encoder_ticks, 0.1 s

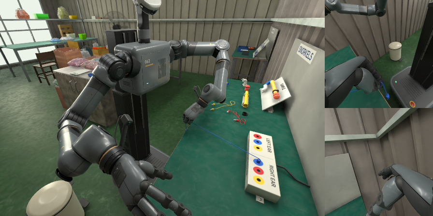R joints -14 45 31 103 -102 35 -155, 557 -455 242, 69 50 -52, 70 -64 32, 96, tips 17 -13 122, 29 106 123, 6 107 125, -18 107 121. L joints 80 60 -107 112 -54 42 129, 314 34 45, -33 13 -94, 13 99 10, 0, tips 13 -40 123, 23 -45 123, 6 -45 63, -14 -43 57. Torso joints 631. Base. Camera 651 -610 559, -53 67 -51, 79 62 0
1888,2562,2399,3219,891,2445,290,96,17,-13,122,29,106,123,6,107,125,-18,107,121,2957,2726,833,3320,1432,2521,3514,0,13,-40,123,23,-45,123,6,-45,63,-14,-43,57,631,0,0,2048

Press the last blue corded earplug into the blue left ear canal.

1887,2562,2400,3219,891,2445,291,96,17,-13,122,29,106,124,6,107,125,-18,107,121,2961,2732,829,3337,1431,2525,3526,0,18,-50,120,23,-37,120,6,-45,63,-13,-43,56,631,0,0,2048
